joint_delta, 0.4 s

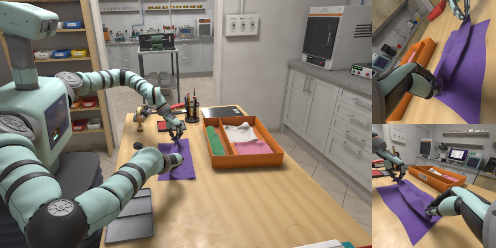R joints 59 66 -65 121 -138 34 -114, 460 -76 962, -9 60 -79, 95 30 12, 0, tips 14 36 106, 18 46 106, 4 42 107. L joints 69 68 -68 117 77 -60 53, 491 152 954, 2 0 -100, -81 59 -1, 0, tips 13 -34 103, 17 -46 104, 4 -44 105. Torso joints 262. Base. Camera 432 -791 1448, 11 90 -41, 99 -13 -3

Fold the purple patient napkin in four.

R422492524530407489536500t500517494i499489496m499493496 L476506494522481512492501t501493497i500504499m500502499 B500500500
